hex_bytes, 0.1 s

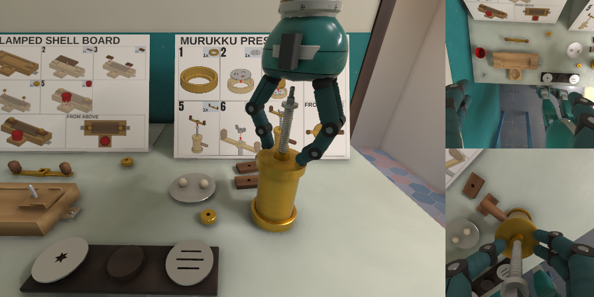R 87 132 251, 0 100 0, 80 0 -60, 36, tips 0 -27 145, 12 26 147, -12 26 147. L -367 -165 265, 0 100 0, 100 0 -2, 126, tips 0 75 145, 12 -74 147, -12 -74 147. Base. Head 1 29. Camera 266, 0 48 88, 100 0 0

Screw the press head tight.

7F77FE82680080095AB57800800800800800800800800800800800800800800800000800800800800800800800800800800800800800800
